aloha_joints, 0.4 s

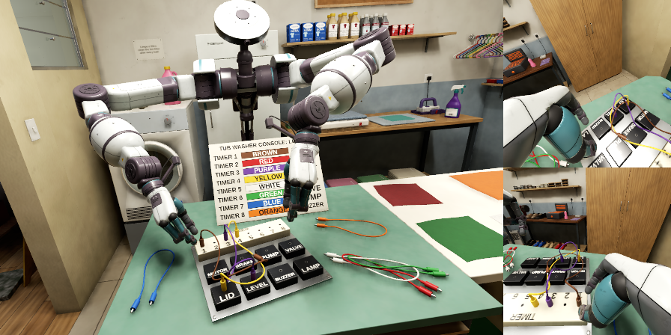R joints 108 63 -115 103 69 -19 65, 736 -253 79, 0 53 -85, 100 -2 -1, 14, tips 22 34 153, 23 82 155, 8 55 93. L joints 124 29 -120 90 78 -42 73, 830 19 184, -10 -23 -97, -99 4 9, 21, tips 21 -29 153, 22 -87 155, 8 -55 93. Torso joints 511. Base. Camera 1442 -127 536, -93 8 -35, 11 99 -7
[2.164, 0.501, -2.090, 1.568, 1.356, -0.733, 1.278, 0.18, 0.021, -0.029, 0.153, 0.022, -0.087, 0.155, 0.008, -0.055, 0.093, 1.888, 1.097, -2.003, 1.790, 1.208, -0.340, 1.133, 0.11, 0.022, 0.034, 0.153, 0.023, 0.082, 0.155, 0.008, 0.055, 0.093, 0.511, 0.000, 0.000, 0.000]

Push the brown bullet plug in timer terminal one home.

[2.162, 0.505, -2.088, 1.569, 1.356, -0.727, 1.279, 0.18, 0.021, -0.030, 0.154, 0.023, -0.087, 0.154, 0.008, -0.054, 0.093, 1.849, 1.083, -1.991, 1.778, 1.131, -0.321, 1.195, 0.11, 0.022, 0.034, 0.153, 0.023, 0.082, 0.155, 0.008, 0.055, 0.093, 0.511, 0.000, 0.000, 0.000]
